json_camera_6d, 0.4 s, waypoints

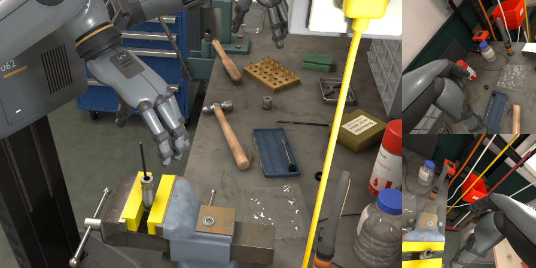R -78 -1 641, 0 80 60, 81 35 -47, 96, tips 17 -13 122, 29 106 124, 6 107 125, -18 107 121. L 125 -219 929, 0 80 60, -81 -35 47, 91, tips 17 13 122, 29 -106 123, 6 -84 122, -16 -90 123. Camera 728, 0 -80 -60
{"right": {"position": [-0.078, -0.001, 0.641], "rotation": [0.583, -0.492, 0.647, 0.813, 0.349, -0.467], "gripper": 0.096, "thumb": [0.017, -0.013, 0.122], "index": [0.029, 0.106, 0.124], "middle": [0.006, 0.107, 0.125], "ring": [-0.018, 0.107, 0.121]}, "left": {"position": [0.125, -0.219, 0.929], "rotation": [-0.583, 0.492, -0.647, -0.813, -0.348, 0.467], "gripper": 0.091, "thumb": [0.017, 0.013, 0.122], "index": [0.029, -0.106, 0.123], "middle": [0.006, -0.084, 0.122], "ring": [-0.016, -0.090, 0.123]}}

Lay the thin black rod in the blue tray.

{"right": {"position": [-0.078, -0.001, 0.641], "rotation": [0.583, -0.492, 0.647, 0.812, 0.349, -0.467], "gripper": 0.096, "thumb": [0.017, -0.013, 0.122], "index": [0.029, 0.106, 0.124], "middle": [0.006, 0.107, 0.125], "ring": [-0.018, 0.107, 0.121]}, "left": {"position": [0.125, -0.219, 0.929], "rotation": [-0.583, 0.492, -0.647, -0.813, -0.348, 0.467], "gripper": 0.071, "thumb": [0.017, 0.013, 0.122], "index": [0.029, -0.105, 0.123], "middle": [0.006, -0.043, 0.080], "ring": [-0.013, -0.039, 0.070]}}
